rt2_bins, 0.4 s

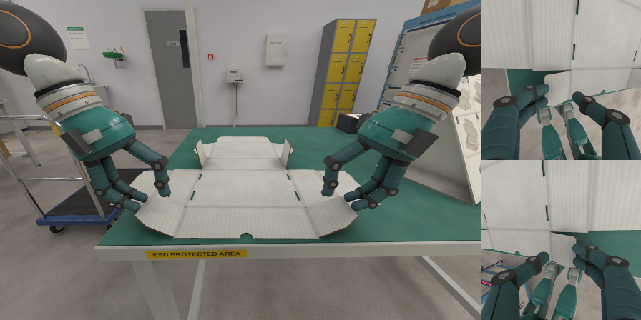R 443 -176 58, 3 38 -92, 1 -92 -38, 36, tips 0 -27 145, 12 26 146, -12 26 147. L 442 154 59, 3 -39 -92, -1 -92 39, 36, tips 0 26 146, 12 -25 147, -12 -28 147. Base. Head 0 26. Camera 198 0 241, 90 0 -43, 0 -100 0

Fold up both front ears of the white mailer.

0 127 145 145 121 128 128 196 128 128 128 128 128 128 128 128 128 128 111 145 134 128 128 197 128 128 128 128 128 128 128 129 128 128 128 128 128 128
